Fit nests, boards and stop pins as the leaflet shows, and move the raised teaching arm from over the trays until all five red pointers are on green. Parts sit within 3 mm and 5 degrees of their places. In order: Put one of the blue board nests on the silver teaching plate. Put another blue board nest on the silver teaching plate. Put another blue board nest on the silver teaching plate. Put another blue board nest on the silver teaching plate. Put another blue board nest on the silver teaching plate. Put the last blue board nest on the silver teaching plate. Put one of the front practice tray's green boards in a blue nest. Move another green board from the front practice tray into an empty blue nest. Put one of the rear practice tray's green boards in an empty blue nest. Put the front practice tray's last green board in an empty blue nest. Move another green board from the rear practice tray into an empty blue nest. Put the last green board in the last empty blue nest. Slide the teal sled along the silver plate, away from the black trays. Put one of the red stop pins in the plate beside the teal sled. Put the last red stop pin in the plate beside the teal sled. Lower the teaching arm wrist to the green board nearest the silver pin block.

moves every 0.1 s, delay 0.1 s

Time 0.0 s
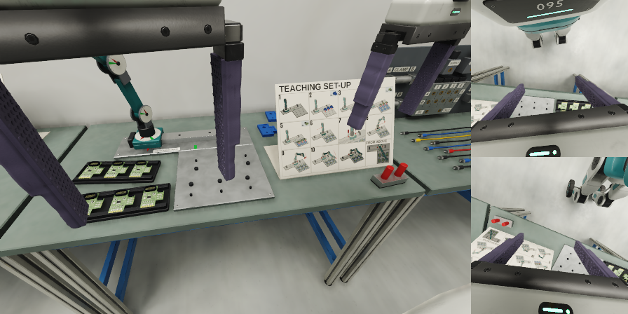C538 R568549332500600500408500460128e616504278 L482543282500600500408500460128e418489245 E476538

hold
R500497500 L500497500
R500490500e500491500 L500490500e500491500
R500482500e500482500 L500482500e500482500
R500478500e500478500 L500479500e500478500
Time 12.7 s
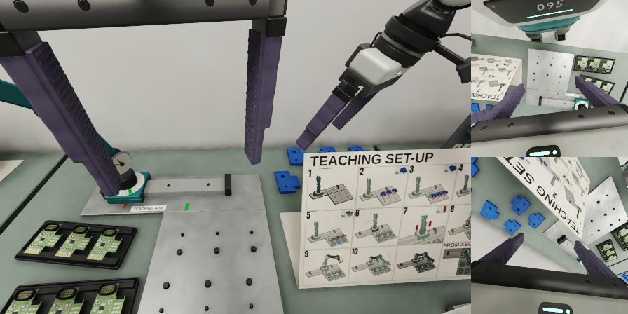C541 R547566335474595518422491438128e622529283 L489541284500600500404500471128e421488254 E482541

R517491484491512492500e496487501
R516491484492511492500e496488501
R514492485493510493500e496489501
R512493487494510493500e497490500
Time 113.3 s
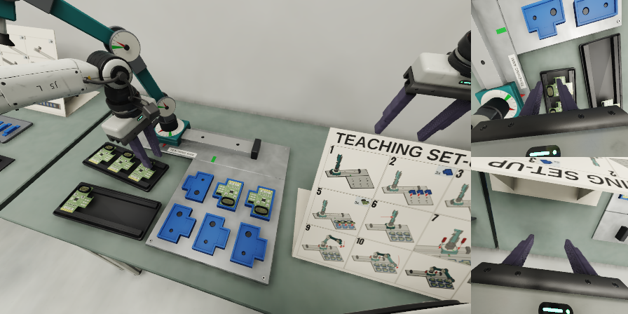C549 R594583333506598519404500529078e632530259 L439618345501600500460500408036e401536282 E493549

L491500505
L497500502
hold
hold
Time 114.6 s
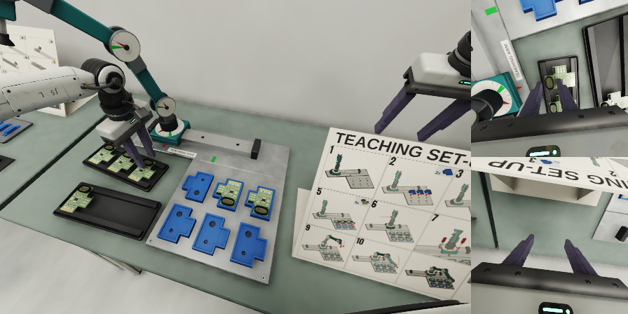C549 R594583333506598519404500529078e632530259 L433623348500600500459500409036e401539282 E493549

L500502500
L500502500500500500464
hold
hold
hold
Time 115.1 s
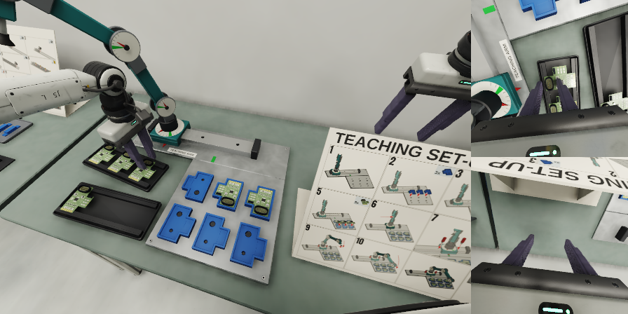C549 R594583333506598519404500529078e632530259 L433624348500600500459500409026e401539282 E493549

hold
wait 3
L500498500
L500495499
L501488499500497500500
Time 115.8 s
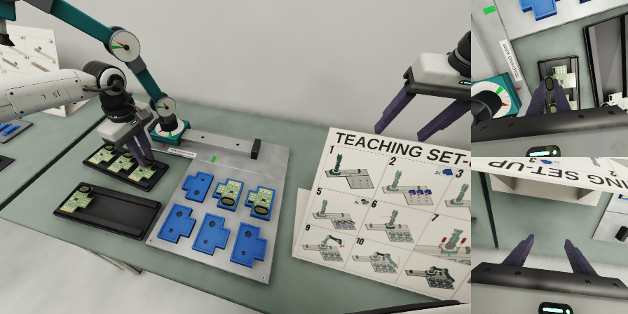C549 R594583333506598519404500529078e632530259 L433624348500600500459500409020e401539282 E493549

L503485498500492500500
L507486495500484500500
L511490493500476500500
L513493492500471500500e500490499
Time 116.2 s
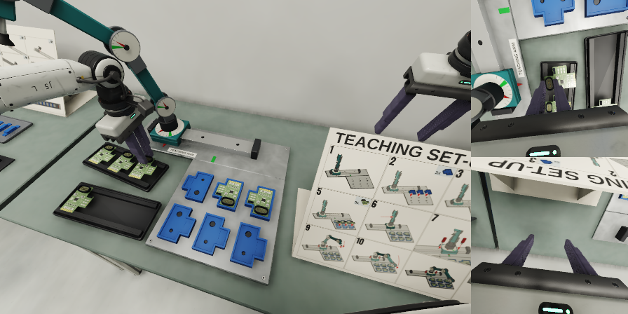C549 R594583333506598519404500529078e632530259 L436618346500600501476501403020e400536281 E493549

L514495491501468500500
L514496490501466500500
L514498489500466500500
L515499490501466500500
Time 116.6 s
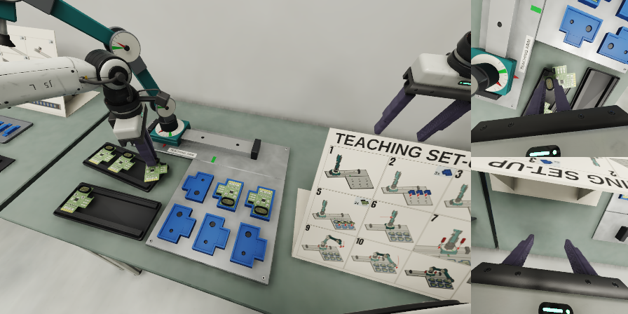C549 R594583333506598519404500529078e632530259 L442616342499600502525502403020e400533281 E493549

L515500490501466500500
L515500490501466500500
L515500490501466499500
L515500490501466499500e504492501
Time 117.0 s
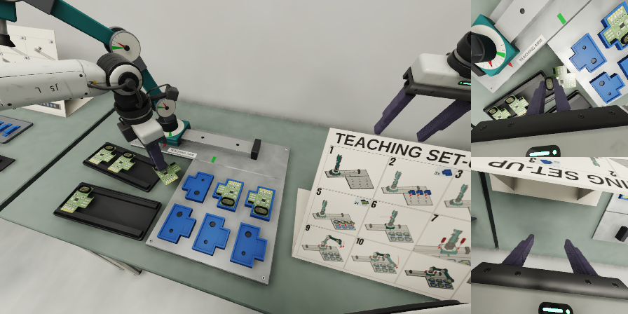C549 R594583333506598519404500529078e632530259 L448616338498600503569503428020e400531281 E493549

L514500490501466499500e505492502
L515499490501466500500
L515500490501466500500
L514500489502466499500
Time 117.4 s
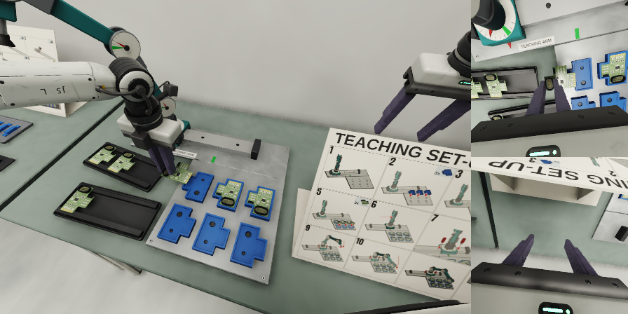C549 R594583333506598519404500529078e632530259 L455616333497600503596504472020e402528282 E493549

L514500490502466499500
L515500490501466499500
L515500490501466499500
L515500490502466499500
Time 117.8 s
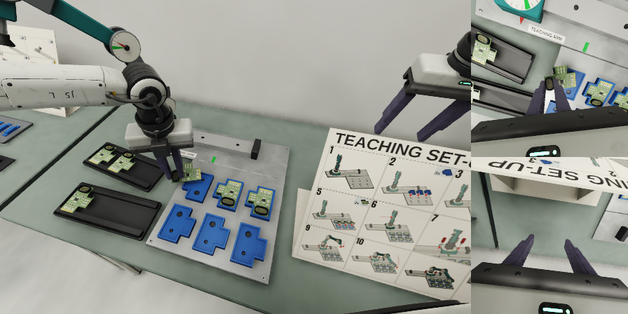C549 R594583333506598519404500529078e632530259 L461616329497600504597502523020e405527283 E493549

L515500490502466499500
L515501490502466499500
L514502490502466499500e509494503
L514503490502466498500e510493503
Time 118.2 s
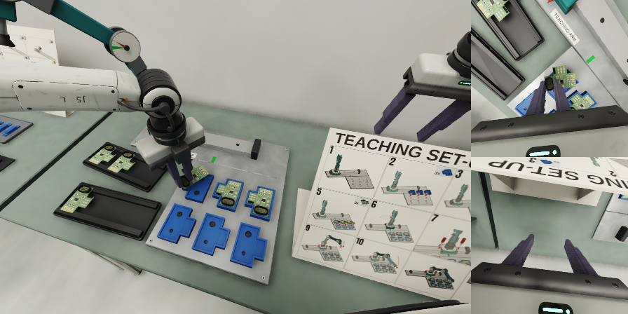C549 R594583333506598519404500529078e632530259 L468616324495600506573499568020e408525285 E493549

L514504490502467498500e509496503
L512505492502473499500
L508506494501479499500
L505506497500488499500
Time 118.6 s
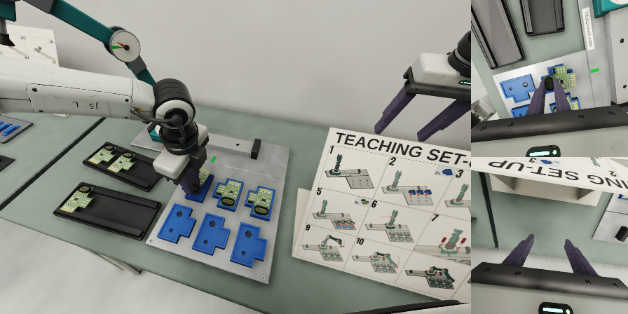C549 R594583333506598519404500529078e632530259 L473619320495600507533495594020e413524286 E493549

L502505499500495500500
hold
hold
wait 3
L500502500
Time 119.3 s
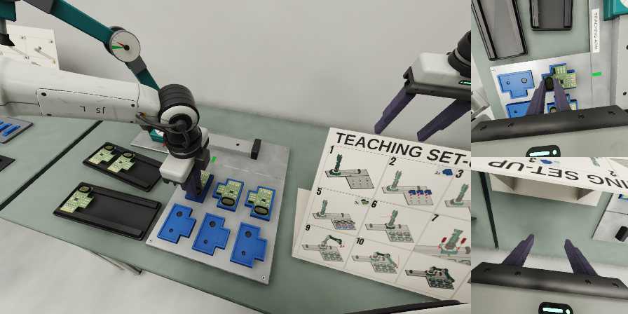C549 R594583333506598519404500529078e632530259 L474620320495600506529495596020e414524287 E493549

L501505500
L501505500
L500504500
L500503500
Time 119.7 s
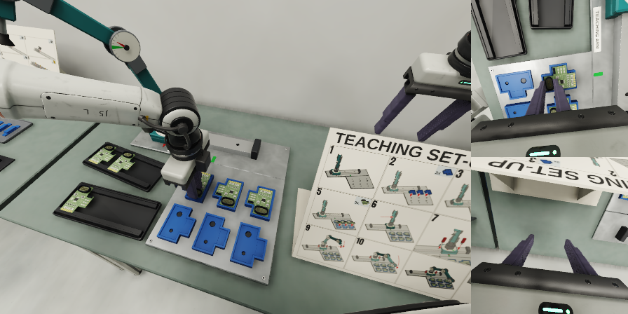C549 R594583333506598519404500529078e632530259 L474622320495600506529496596020e414525287 E493549

L500502500
L501501499
L501501497
L501501497498500498500
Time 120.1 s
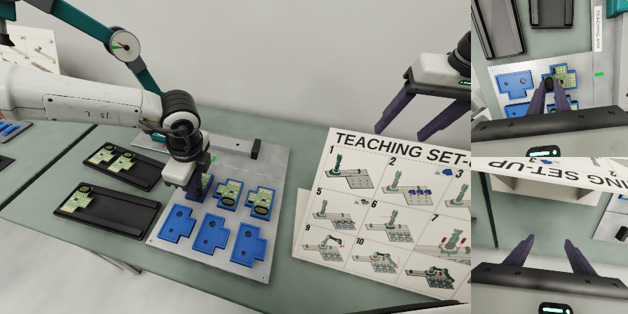C549 R594583333506598519404500529078e632530259 L474622319495600507529495596020e414526287 E493549

L500502499497500497500
L500502500496500496500
L500503501496500497500
L499502501498500498500
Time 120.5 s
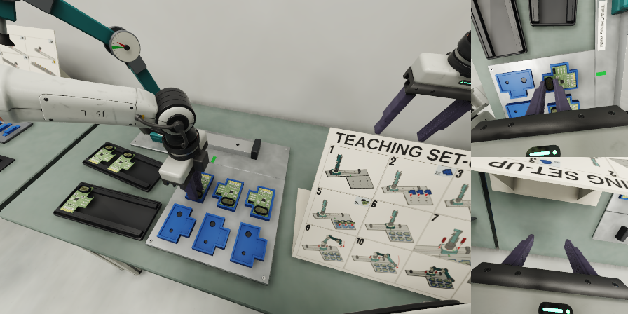C549 R594583333506598519404500529078e632530259 L474623319499600501529499596020e412527287 E493549

L499502501
hold
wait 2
L499502501500500500510
L499502501500500500507
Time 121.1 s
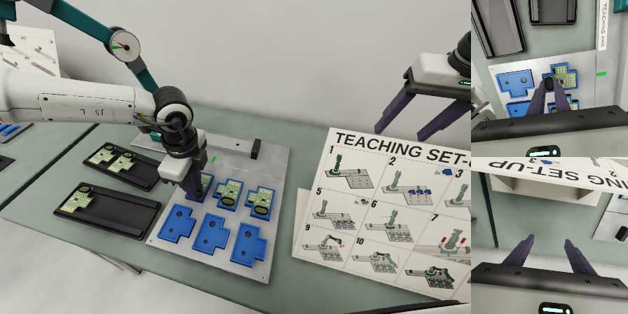C549 R594583333506598519404500529078e632530259 L474623319500600500529500596020e412528287 E493549

hold
hold
hold
hold
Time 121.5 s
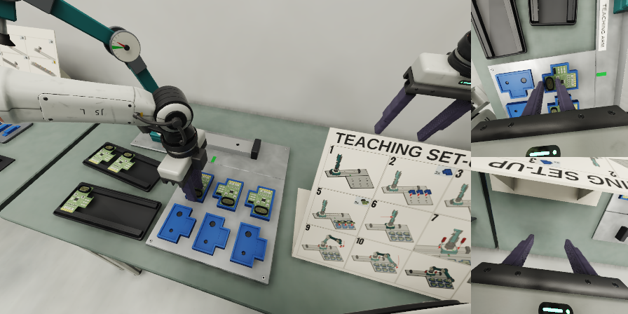C549 R594583333506598519404500529078e632530259 L474623319501600500529499596027e412528287 E493549

hold
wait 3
L500497500
L499492500
L495486500
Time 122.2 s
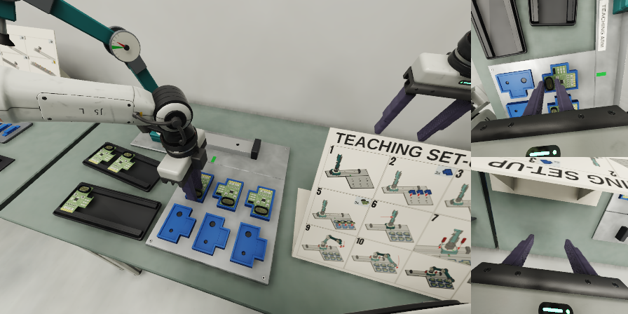C549 R594583333506598519404500529078e632530259 L474622319500600500529499596027e412528287 E493549

L488483500500500500509
L473487502
L459493503
L449499503
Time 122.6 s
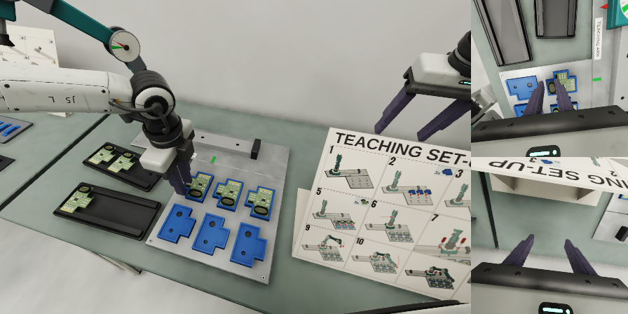C549 R594583333506598519404500529078e632530259 L465616320501600501529499596035e406525283 E493549

L445502503
L444503503500499501500
L444503504e473500476
L443503504
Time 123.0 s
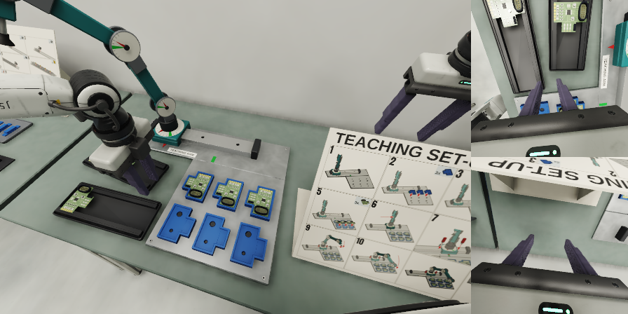C549 R594583333506598519404500529078e632530259 L442617321500600501528499596036e391526273 E493549

L444502504
L444503503499499500500
L444503503
L446503503
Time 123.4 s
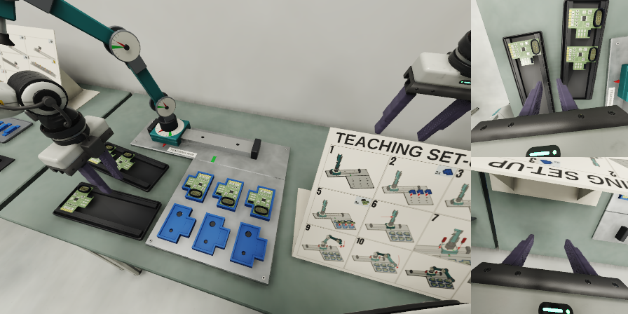C549 R594583333506598519404500529078e632530259 L414618324501600500527500596036e378529261 E493549

L450502503
L462501503
L476501502
L489501501
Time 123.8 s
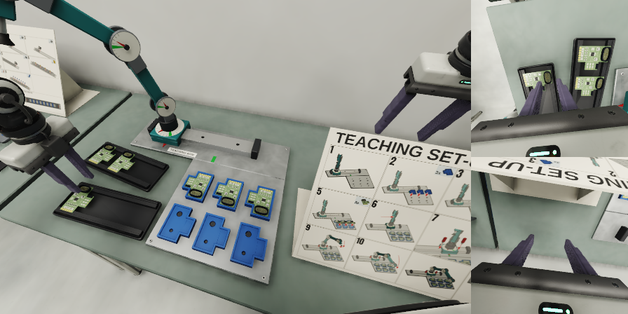C549 R594583333506598519404500529078e632530259 L398618325501600500527500596036e375530256 E493549

hold
hold
hold
hold
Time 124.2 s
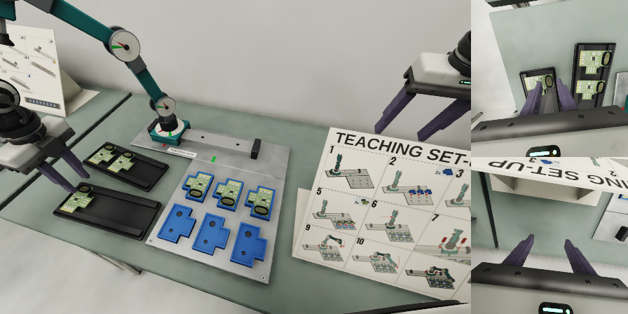C549 R594583333506598519404500529078e632530259 L396619325500600500527500596036e375531256 E493549

L500501500
L500503500
L500507500e501498501
L500509499
L501509500
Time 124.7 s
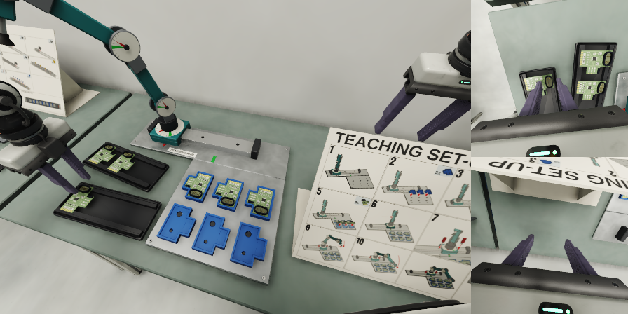C549 R594583333506598519404500529078e632530259 L396620325500600500527500596036e375531256 E493549

L501509500
L500507500
L500504500
L500502500
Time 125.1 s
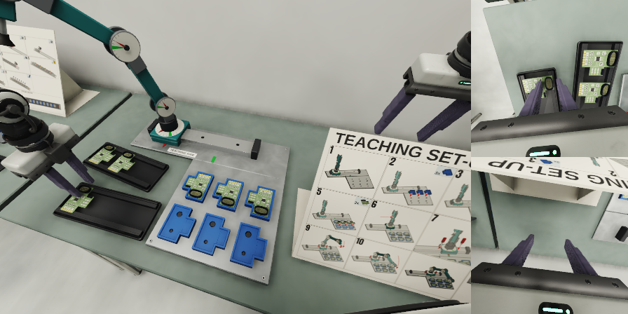C549 R594583333506598519404500529078e632530259 L396624325500600500527500596036e375532257 E493549

L500501500500499500464
hold
hold
hold
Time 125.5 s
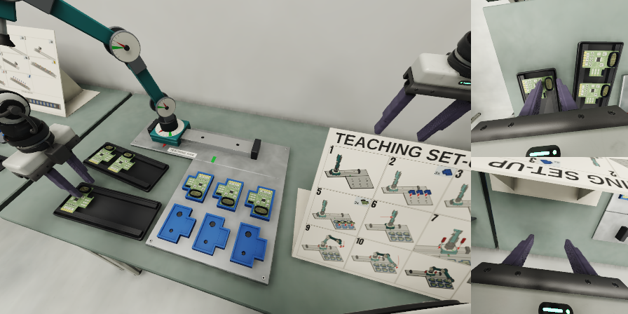C549 R594583333506598519404500529078e632530259 L396624325500600500526500596036e375532257 E493549

hold
hold
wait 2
L500498500
L501494500
